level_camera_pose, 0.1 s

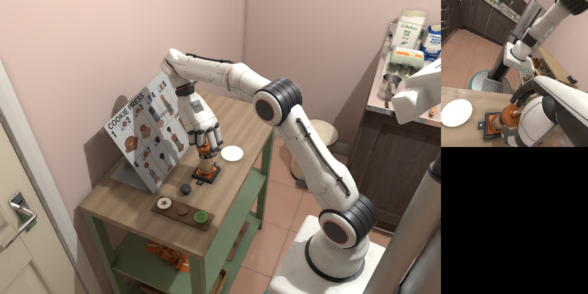R -54 909 992, -1 100 3, 57 3 -82, 68, tips 21 22 176, 34 111 178, 9 111 178, -14 57 94, -30 56 85. Base. Camera 1057, 0 68 73, 100 0 0
R487727498499600503557503418068t500500500i500500500m500500500r500500500l500500500 B500500500

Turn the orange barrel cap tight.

R486727498499600502587502450068t500499500i500501500l501500500
